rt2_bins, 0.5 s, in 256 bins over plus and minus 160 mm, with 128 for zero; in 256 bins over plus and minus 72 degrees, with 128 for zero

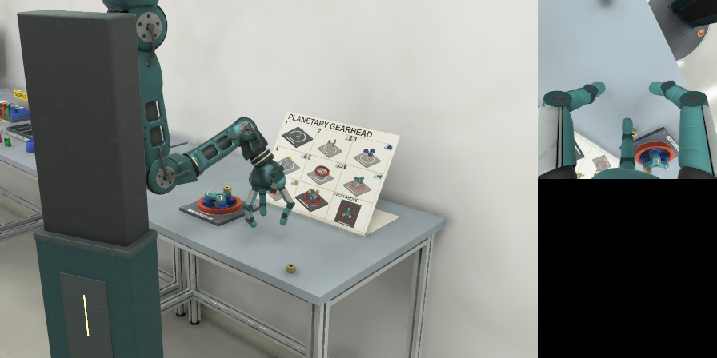R 337 -203 86, 1 1 -100, -4 100 1, 74, tips 0 -45 152, 39 22 152, -39 23 152. Base. Camera -1075 -760 745, 88 34 -34, 37 -93 1

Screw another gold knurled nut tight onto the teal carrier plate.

0 63 63 113 128 128 138 128 128 128 128 128 128 128 128 128 128 128 128 128
